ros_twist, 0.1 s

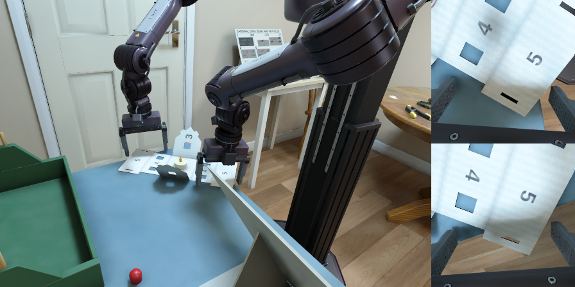R 485 -229 15, -8 2 -100, 98 -18 -8, 110. L 334 -2 15, 8 -2 -100, -98 18 -8, 110. Base. Camera 628 521 462, -40 -78 -48, -90 43 7

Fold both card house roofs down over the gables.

right_twist: {linear: {x: -0.008, y: 0.000, z: -0.016}, angular: {x: -0.01, y: 0.01, z: 0.07}}
right_gripper: {position: 0.110}
left_twist: {linear: {x: 0.003, y: 0.002, z: -0.015}, angular: {x: 0.02, y: -0.01, z: 0.04}}
left_gripper: {position: 0.110}
cmd_vel: {linear: {x: 0.000, y: 0.000}, angular: {z: 0.00}}
